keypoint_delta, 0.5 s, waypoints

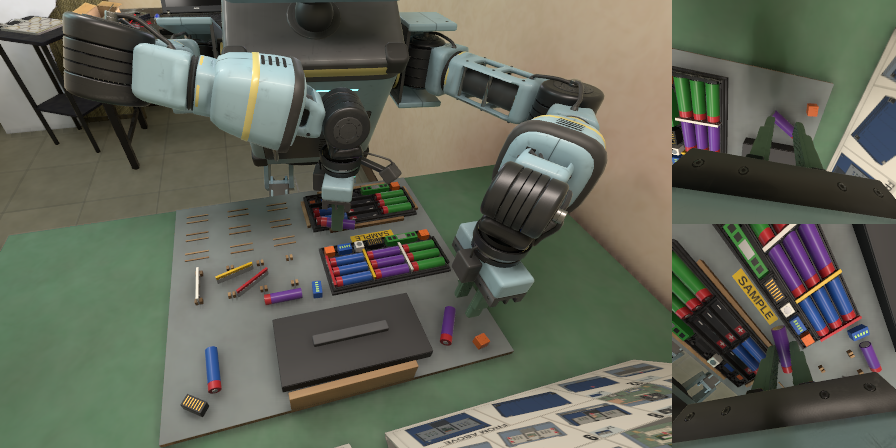R 17 473 485, -1 100 -1, -12 -1 -99, 17. L 219 472 310, -1 100 0, 23 0 -97, 26. Base. Camera 546, 2 71 71, 100 -3 0

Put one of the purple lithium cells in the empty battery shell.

R549515592489500494514500505 L523514461511499502493500496 B500500500
